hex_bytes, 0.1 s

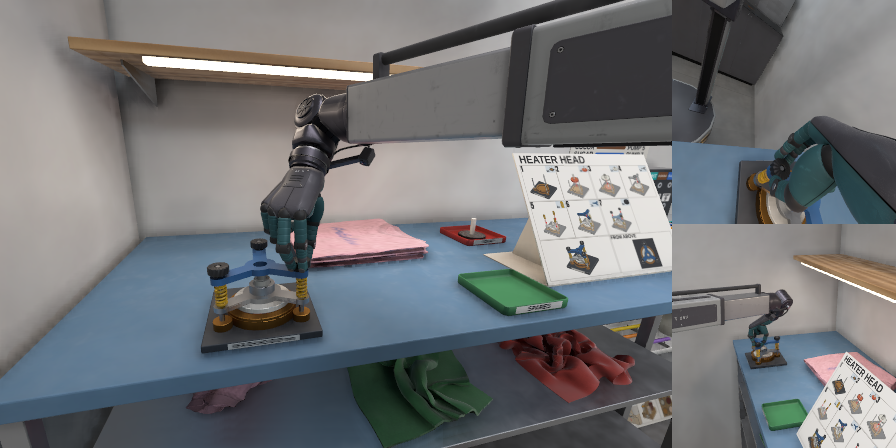R -47 176 443, 0 100 0, -32 0 -95, 21, tips 15 29 121, 24 64 123, 7 66 123, -9 29 73, -17 31 64. Base. Camera 291, 1 26 96, 100 -2 0

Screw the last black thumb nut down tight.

7F780580A8037EEA63F0680A81F7F07FD7F47F68008008008017F87E68047FD7EB800800800
